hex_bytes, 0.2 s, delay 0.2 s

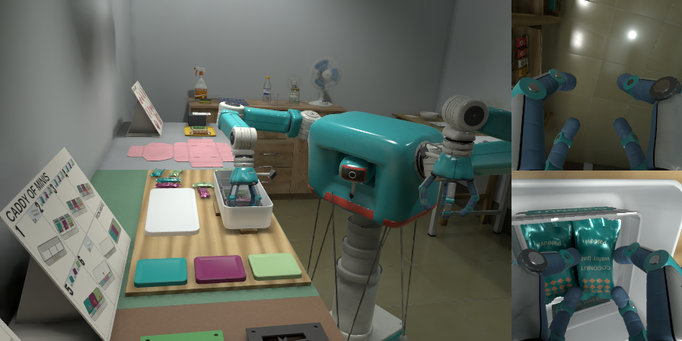R -9 482 1150, 6 94 -34, -59 -25 -77, 47, tips 0 -30 122, 31 0 123, 0 31 123, -31 0 123. L 441 334 864, 0 100 0, 36 0 93, 57, tips 0 35 123, 35 0 123, 0 -35 123, -35 0 123. Base. Camera 1323, 2 30 95, 100 -5 0

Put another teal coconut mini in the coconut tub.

80080080080080080092C8007B281087380080F80086781979980080D8008008008008008008D3800800800800800800800800800800800800800800800
